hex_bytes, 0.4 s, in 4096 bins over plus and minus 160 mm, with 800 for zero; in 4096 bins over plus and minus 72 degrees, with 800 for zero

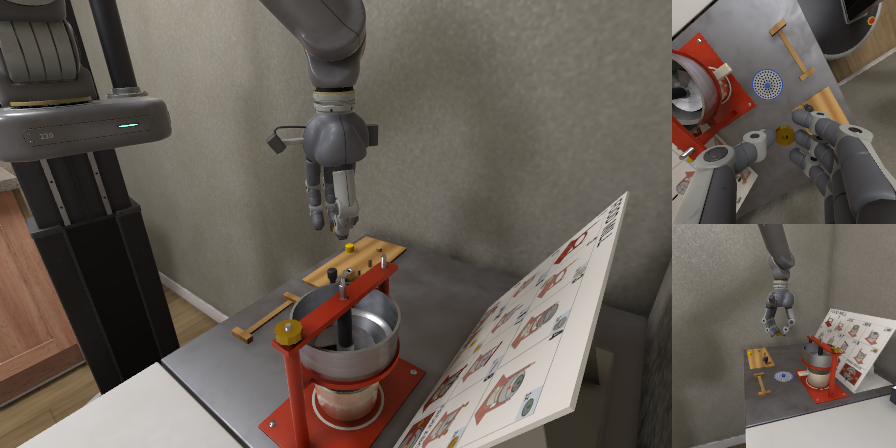R -7 236 546, -2 100 4, -23 -4 97, 23, tips 0 -23 176, 30 19 178, 0 24 179, -30 19 177. Base. Camera 426, -2 41 91, 100 5 0

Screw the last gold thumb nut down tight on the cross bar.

72B3DA60680280F63AF2E8008097F88008008008008157FE800800800800800800
